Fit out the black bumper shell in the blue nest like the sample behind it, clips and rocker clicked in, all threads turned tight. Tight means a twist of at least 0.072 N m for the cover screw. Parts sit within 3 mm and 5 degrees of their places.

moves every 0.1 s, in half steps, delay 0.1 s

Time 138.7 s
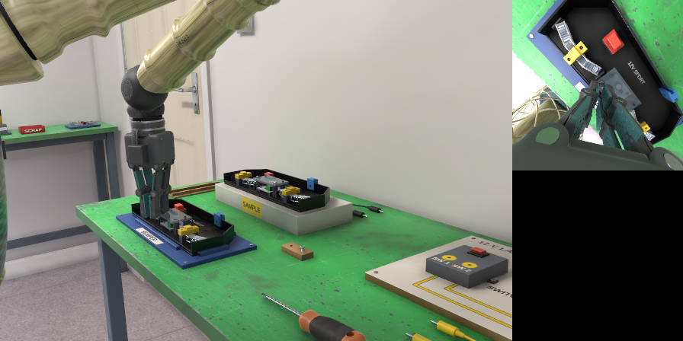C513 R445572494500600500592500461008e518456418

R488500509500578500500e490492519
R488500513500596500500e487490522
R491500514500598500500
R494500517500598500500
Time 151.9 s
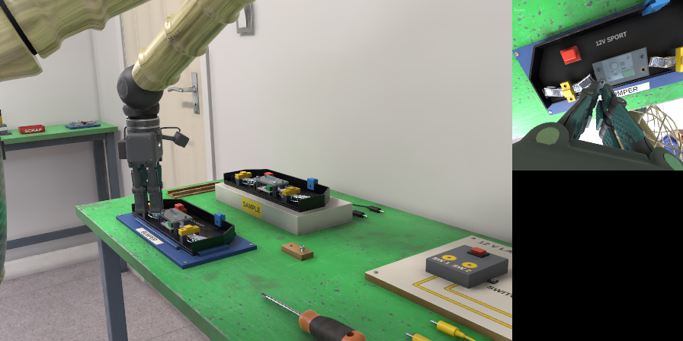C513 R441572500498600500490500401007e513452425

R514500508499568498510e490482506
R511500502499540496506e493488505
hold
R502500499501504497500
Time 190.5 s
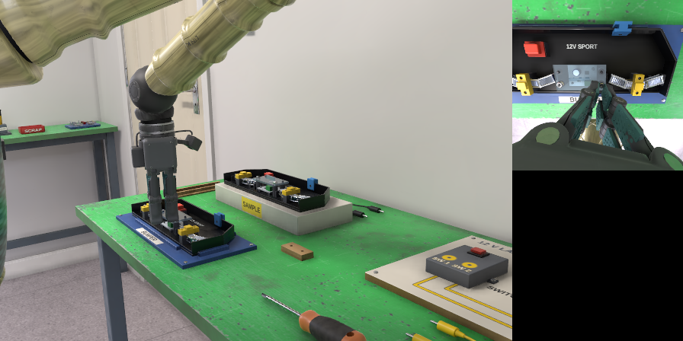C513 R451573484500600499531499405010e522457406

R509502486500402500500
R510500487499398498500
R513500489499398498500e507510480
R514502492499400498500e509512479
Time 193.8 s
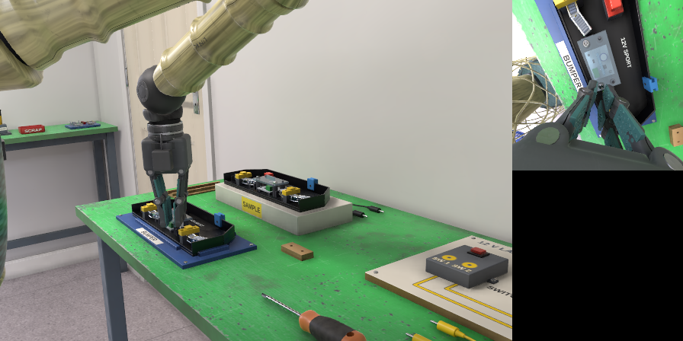C513 R456573480501600500600499503013e524459399

R509502501498452501500e506510493
R503502501499488498500e504504499
R494500500499538498500
R487500499500578500500
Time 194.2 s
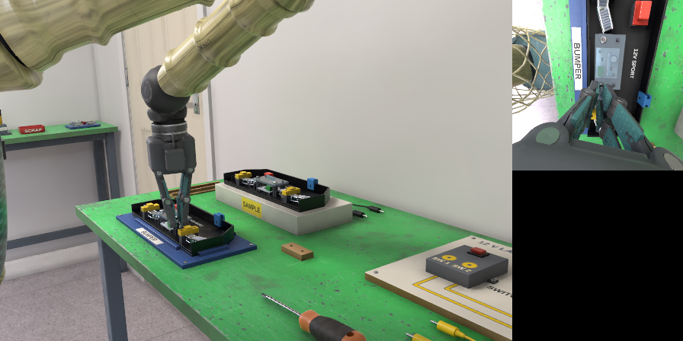C513 R457573480501600500596499527007e525461397

R484500502500596500500
R483500506500598500500
R484500508500598500500e496496519
R487500510501600502500
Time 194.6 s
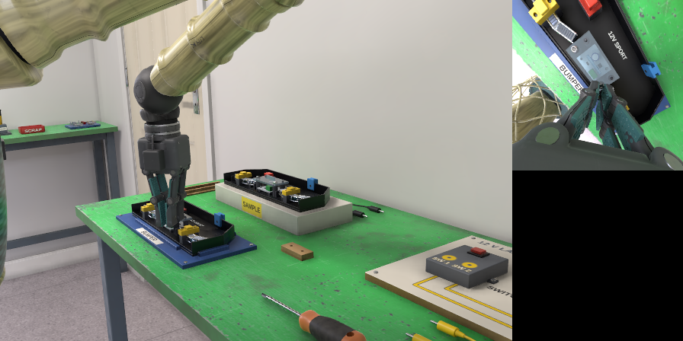C513 R454573481501600499591499459007e523458401

R488500513503600501500
R491500514502594499500
R494500513500582500510e495496515
R497500510500550500505
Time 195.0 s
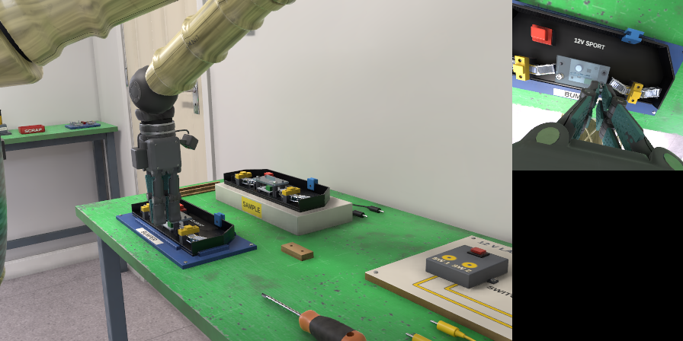C513 R452573483501600499542499409007e522457405

R501500504500514500500
R502502495502466499500
R504502488500422500500
R507502484500402500500
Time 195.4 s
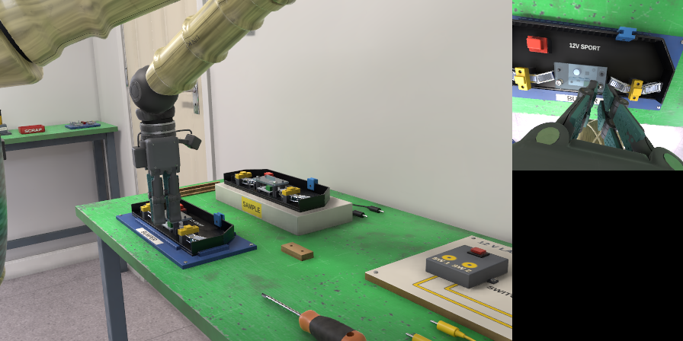C513 R452573483501600500545499411012e522457406

R510502487500398500500e510514477
R513502489498398501500e510514477
R516502492497400499500e508512482
R515502494499402498500
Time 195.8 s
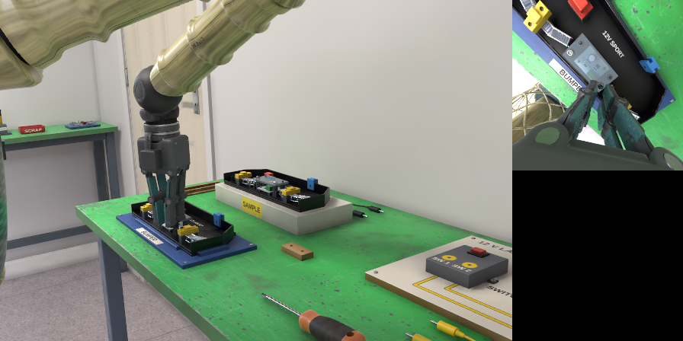C513 R454573481500600500594500466012e524459401

R514502497500408500500
R515502499498420501487
R509502501497450499500
R503502501499484498500
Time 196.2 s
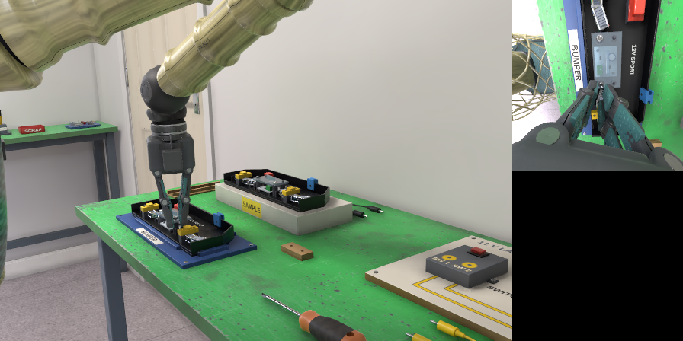C513 R457573480500600500596500528008e525460397

R494500502500532500500
R487500501500576500500e498498511
R484500502500596500500e496498517
R483500506500598500500e495494519
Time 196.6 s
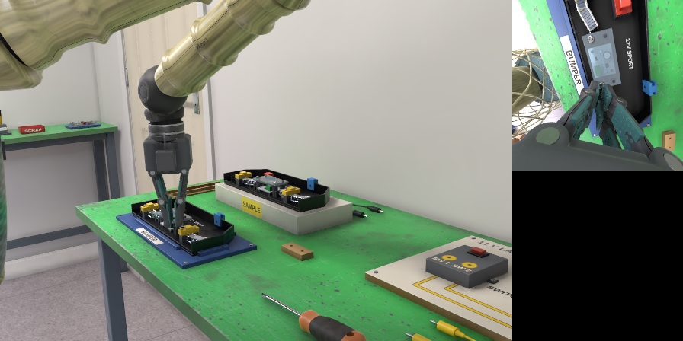C513 R456573480501600500600499496007e525460398

R487500510500598500500e495494519
R488500513500600500500
R491500514502602499500
R495500515502596499500
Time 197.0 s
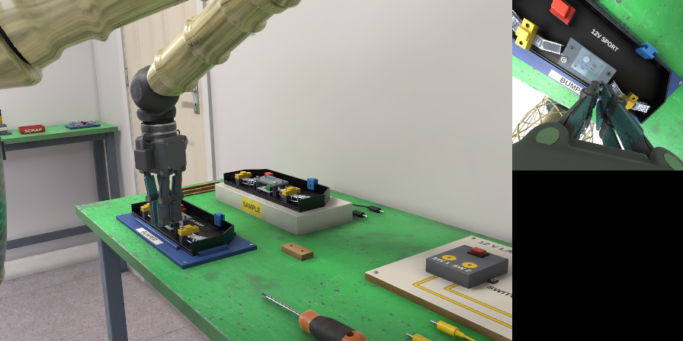C513 R452573481501600499572499430007e523458403

R498500516502584499510e496496512
R502500510502556499505
hold
R496506500499502503500
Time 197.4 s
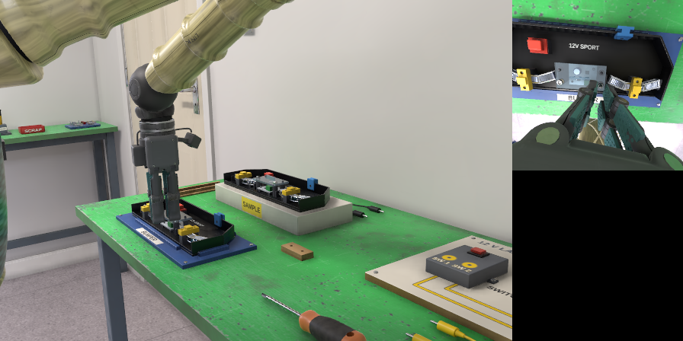C513 R452572483501600499536499407012e522456405

R496500500
R498500501500500500497
hold
hold
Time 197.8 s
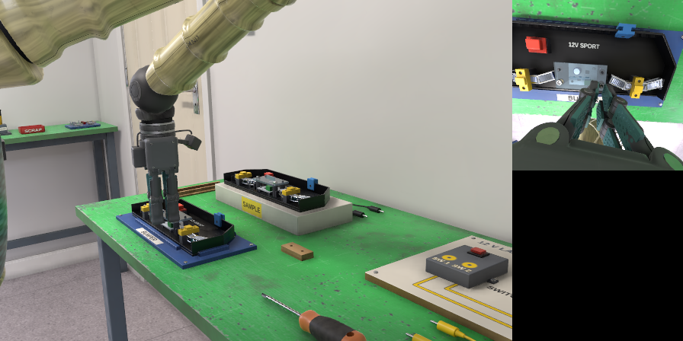C513 R451573483500600499535499406009e522457406

R504500494500460500504
R508500488502418499500
R510500487502402499500e510512475
R513500489500404500500e510514477
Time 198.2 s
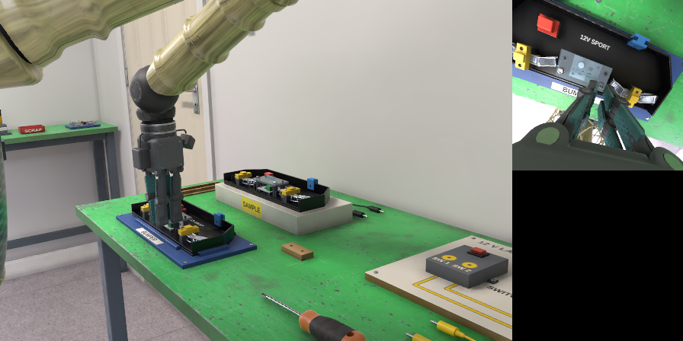C513 R452573482501600500568500426013e522458404

R514500492500404500500e507512480
R514500497500402500500e506508483
R514500497500412500500e503508486
R513500499500426500487e504508488
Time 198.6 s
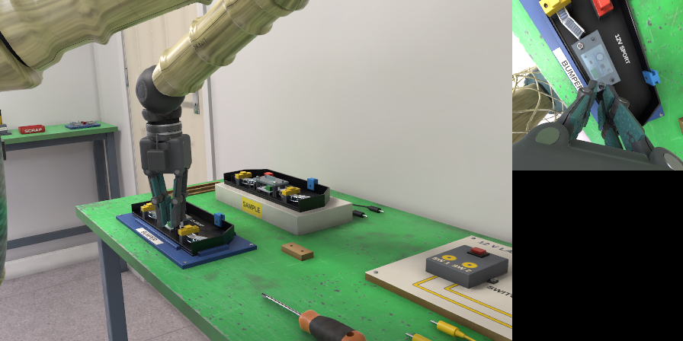C513 R455573480500600500599500489013e524460399

R507500502500452500500e502506495
R503500501
R496498501500526500500
R487498501500568500500
